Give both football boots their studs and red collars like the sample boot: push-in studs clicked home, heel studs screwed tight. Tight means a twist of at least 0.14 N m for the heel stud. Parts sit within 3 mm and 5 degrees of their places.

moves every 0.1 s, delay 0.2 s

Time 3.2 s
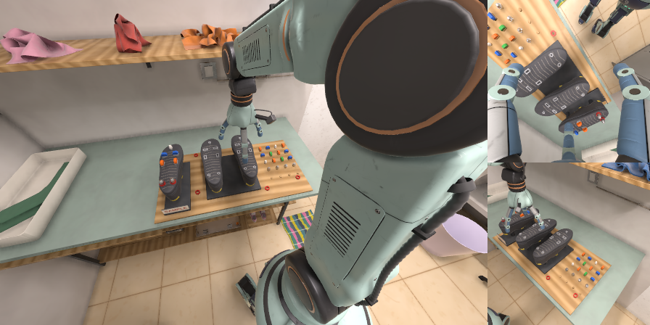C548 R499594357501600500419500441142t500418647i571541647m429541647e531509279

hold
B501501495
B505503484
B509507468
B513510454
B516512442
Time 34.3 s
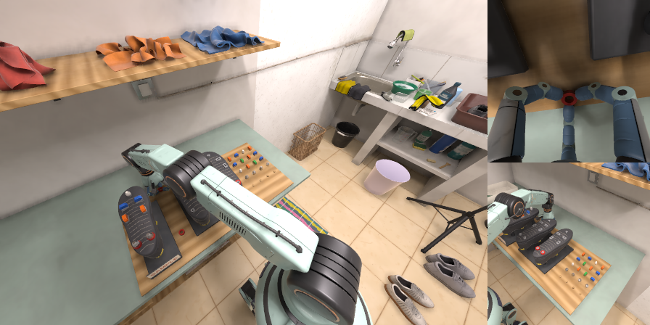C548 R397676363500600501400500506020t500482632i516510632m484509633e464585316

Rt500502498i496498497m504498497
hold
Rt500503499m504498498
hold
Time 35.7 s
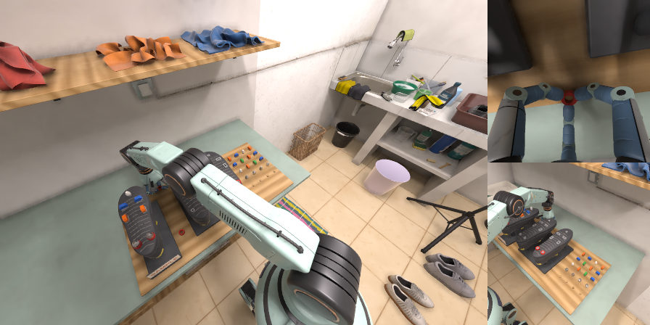C548 R397672363500600501400500506019t500483632i516509632m485509632e465582315

R501469500
R502459499
R503451498
R504446497
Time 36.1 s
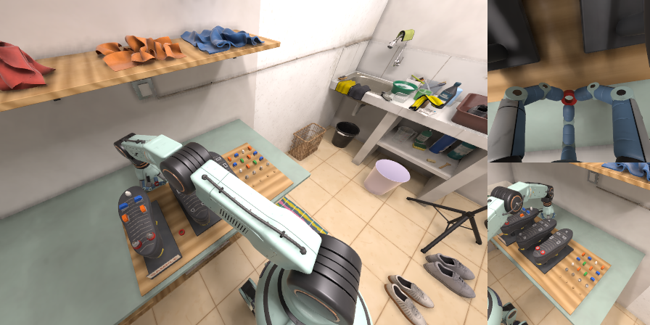C548 R397660363500600501400500506019t500483632i516509632m485508632e467573314

R507443494
R512445491
R521456484
R533474475
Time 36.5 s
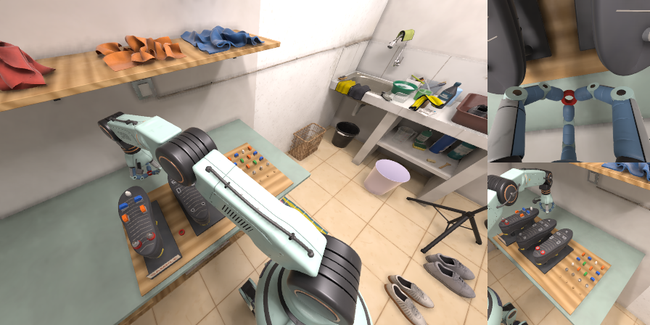C548 R399636361500600501400500506019t500483632i516509632m485508632e472558311

R542488468
R545496465
R545500465
R546502465
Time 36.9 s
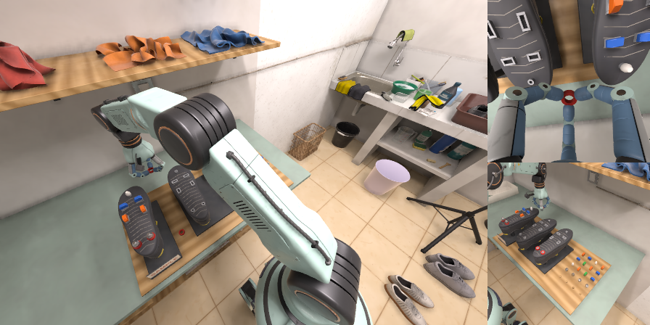C548 R414626349500600501400500506019t500483632i516509632m485508632e486534302

R546504465
R545505465
R544506466
R542508467
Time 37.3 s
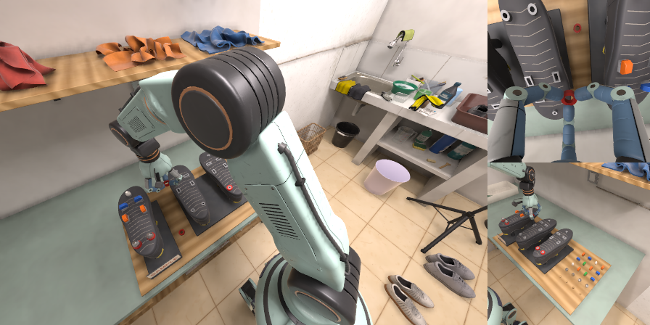C548 R434627333499600501400499506019t500483632i516509632m485508632e501520292

R536511472
R527513480
R516512488
R508509494i496498499m503497499
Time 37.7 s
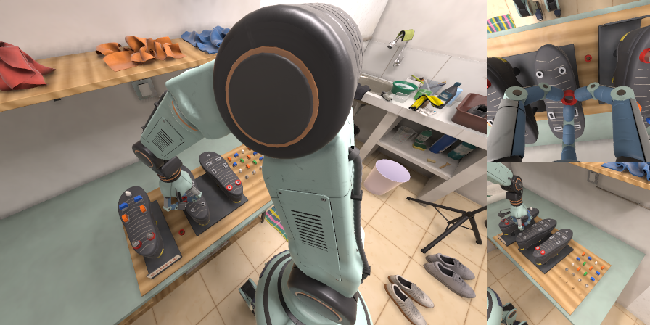C548 R451631320500600501400500506019t500483632i516509632m485508632e511514285

R502505498
hold
R500501500
hold
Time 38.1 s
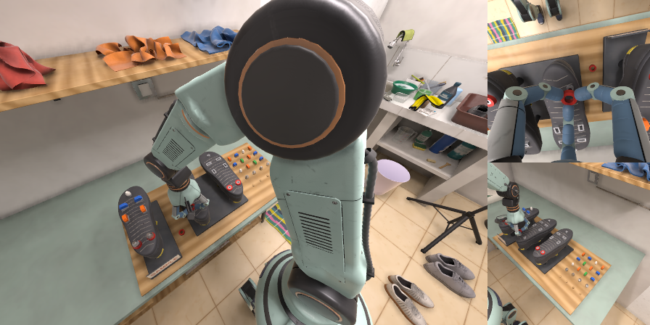C548 R454634317500600501400500506019t500482632i515509632m485508632e512514285

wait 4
R499501500
R498502500
R498505500
R499508500i497497498
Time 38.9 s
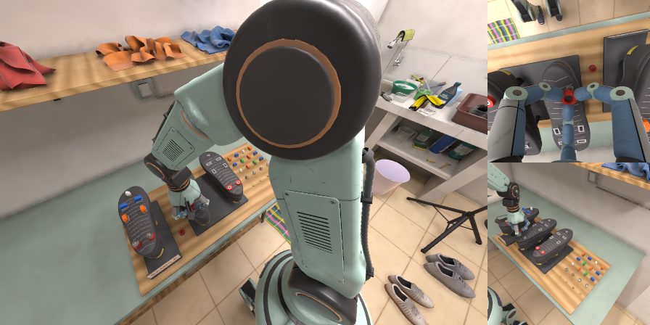C548 R454635317500600500400500506019t500482632i515509632m485508632e511514285

R500508500
R501507500
R500505500m504499498
R500504500
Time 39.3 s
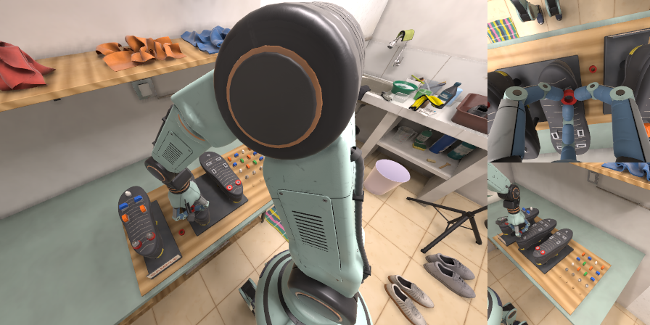C548 R454638317500600500400500506019t500482632i516508632m485508632e509515286

hold
hold
hold
R500501500
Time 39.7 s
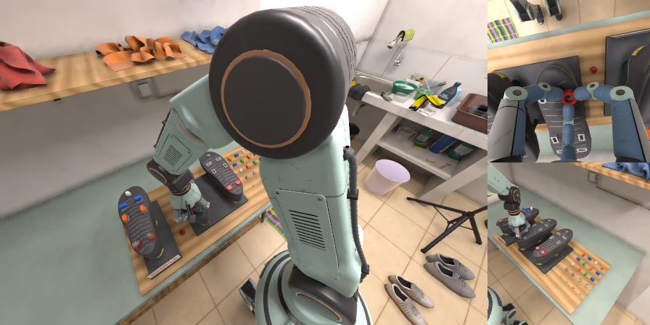C548 R454639317500600500400500506019t500482632i516508632m485508632e508515287

R500503500
R500503500
R500502500
hold
hold
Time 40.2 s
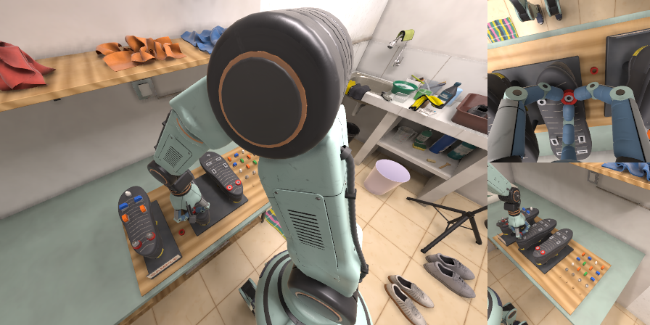C548 R454640317500600500400500506019t500482632i516508632m485508632e508516287

hold
Rt500501500i498499499m502499499
R500499500t500501500i499500500m501500500
Rt500498500i502501500m498501500
R500498500t500496500i504502500m496502500
R500497500t500494500i505503500m494503500
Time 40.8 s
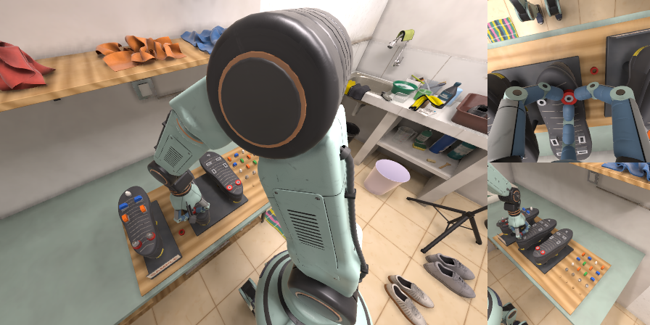C548 R454640317500600500400500506020t500482633i516509633m485509633e508516287

R500495500
R500490500i502502500m497502500
R500486500i500501500m499501500
R500485500
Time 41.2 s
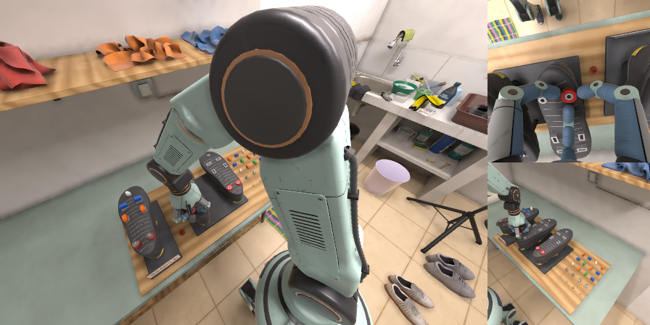C548 R454638317500600500400500506031t500476633i521511633m480511633e510515286

R500486500
R500489500
R499493500
R499496500
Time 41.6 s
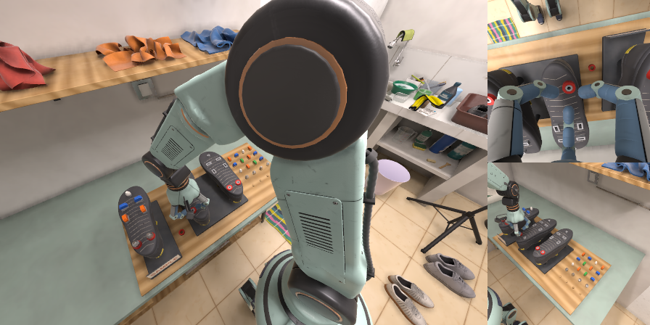C548 R454632317500600501400500506032t500476633i521512633m479512633e513513284

hold
hold
hold
Rt500516504i491495503m497502506
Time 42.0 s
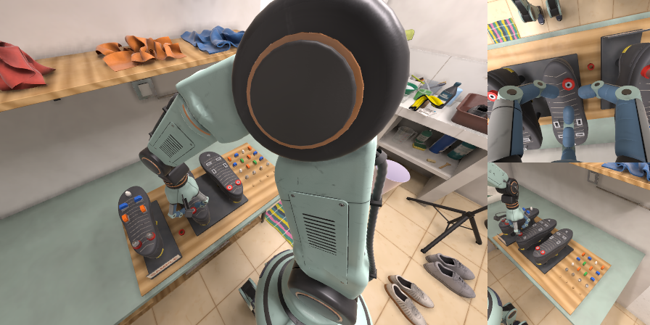C548 R454630317500600500400500506032t500476633i521512633m479512633e513513284

Rt500514506m484509506
Rt500516503i491495502m486508506
Rt500510501i491494502m486508505
Ri491494501m491505504
Rt500503501i491495501m493504504
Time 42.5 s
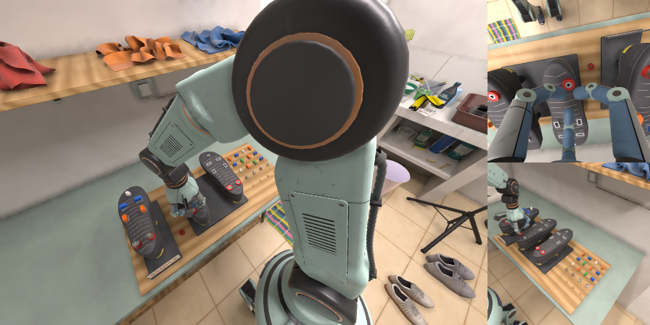C548 R454630317500600500400500506025t500492638i512507636m466519639e513513284

Rt500501501i495497502m493504503
Rt500501501i498499504m493504503
Rt500500501i500500504m493504503
Rt500498503i502501505m493504503
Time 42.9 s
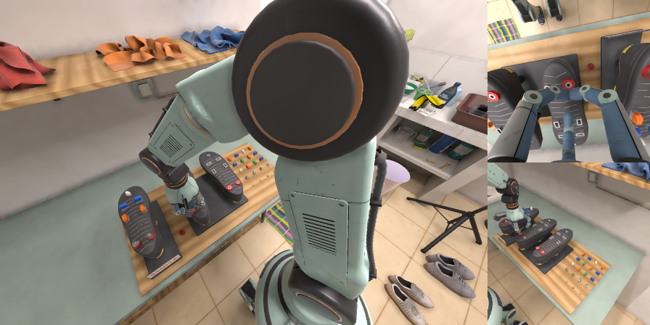C548 R454630317500600500400500506027t500494640i507504641m457525644e513513284

Rt500496505m493504502
Rt500495505m493504501
Rm492505501
R500497497500498500500m492505500
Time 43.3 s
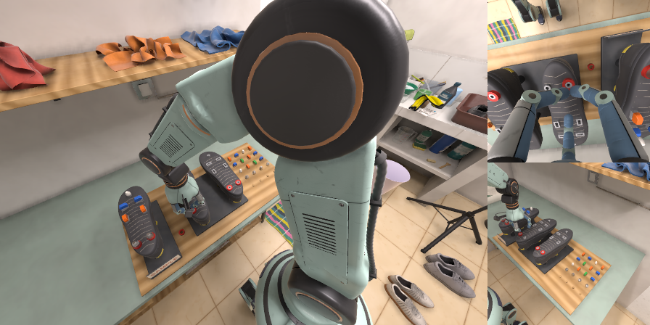C548 R454630317500600500400500506037t500491645i510506646m448530648e513513284

R499494493500496500500m493504500
R496494484500494500500m493504499
R494496475499493500500m493504499
R492497466499493500500m493504499
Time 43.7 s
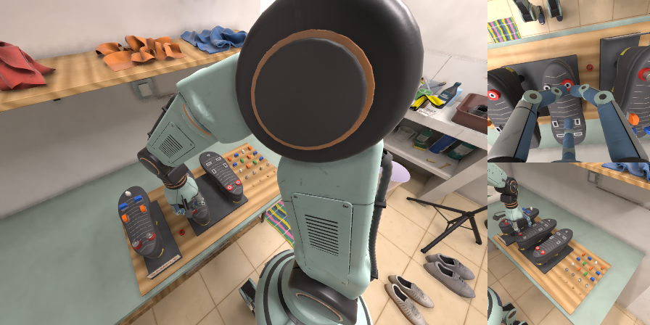C548 R453629315500600501400500502046t500489647i510506647m439535648e514512282

R492498461500493500500m494504499
R493501465500493500500
R494503474499494500500
R496504486499496500500m499500500
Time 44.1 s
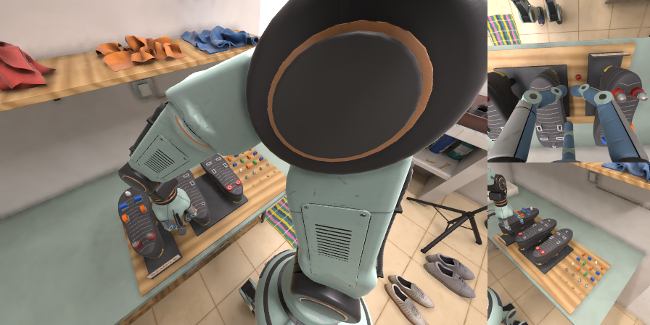C548 R450628300500600501400500491053t500489647i510506647m430540647e515511278

R498505494499498500500
R500503498
hold
hold
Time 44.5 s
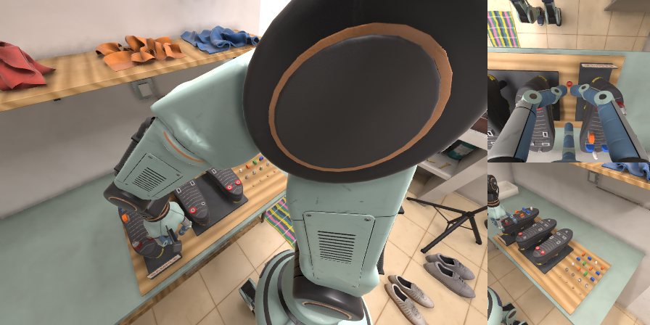C548 R448629294501600500401501486054t500489647i510506647m429541647e514512278

R500500500
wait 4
R500505500500499501500
R500511501
R500519501
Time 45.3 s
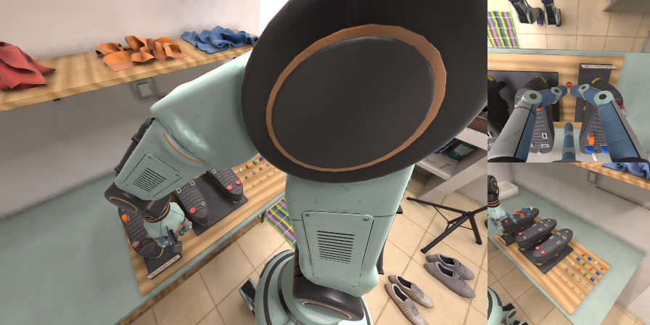C548 R448630294500600500401500485054t500489647i510506647m429541647e513512278

R499528501
R499538500
R500544500
R500546500
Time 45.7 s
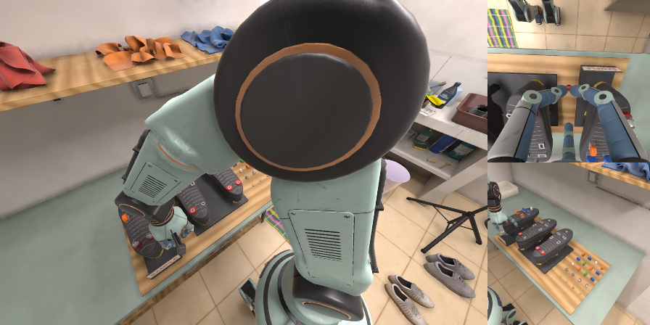C548 R448640294500600500401500485054t500489647i510506647m429541647e505515281

R500544500
R500536500
R500527500
R501518500
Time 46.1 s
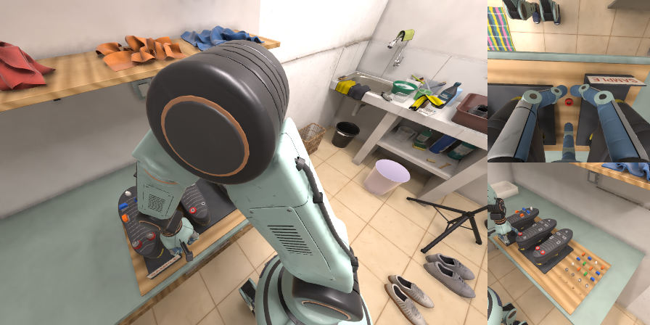C548 R448660294500600499401500485054t500489647i510506647m429541647e492523285

R500510500
hold
R500501500
hold
